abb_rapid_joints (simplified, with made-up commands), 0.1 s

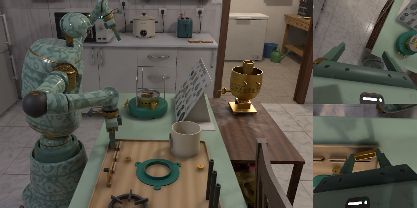R joints 96 108 -88 138 -124 99 -2, 318 -429 39, 0 0 -100, -3 100 0, 61. L joints 163 74 -95 121 162 -136 100, 415 341 346, 42 0 -91, -1 -100 0, 110. Torso joints 178. Base. Camera 294 -1541 705, 18 90 -41, 98 -19 1
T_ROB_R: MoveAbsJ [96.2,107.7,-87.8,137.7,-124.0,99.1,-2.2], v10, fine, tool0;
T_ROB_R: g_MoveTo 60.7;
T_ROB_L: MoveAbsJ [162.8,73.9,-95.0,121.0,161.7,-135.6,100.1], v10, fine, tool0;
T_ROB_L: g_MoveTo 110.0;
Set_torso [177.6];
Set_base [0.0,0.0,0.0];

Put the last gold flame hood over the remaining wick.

T_ROB_R: MoveAbsJ [96.6,106.6,-79.4,137.1,-121.6,107.5,-9.3], v400, fine, tool0;
T_ROB_R: g_MoveTo 50.7;
T_ROB_L: MoveAbsJ [162.8,73.8,-95.0,121.0,161.7,-135.5,100.1], v10, fine, tool0;
